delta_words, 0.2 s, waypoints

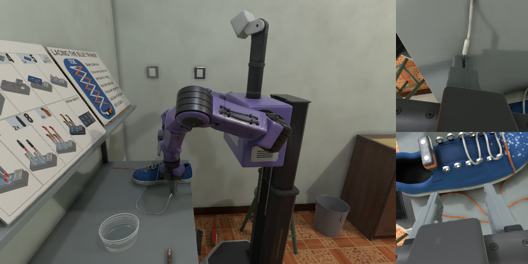R -160 457 1014, -3 79 -62, -100 0 4, 60. L -95 531 792, 3 100 4, -94 1 34, 2. Base. Camera 567, 1 31 95, 100 -2 0

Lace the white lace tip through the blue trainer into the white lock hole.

R up 1 tipaway 0 L left 4 down 20 away 42 tipaway 1 ccw 10 close 2 B500500500
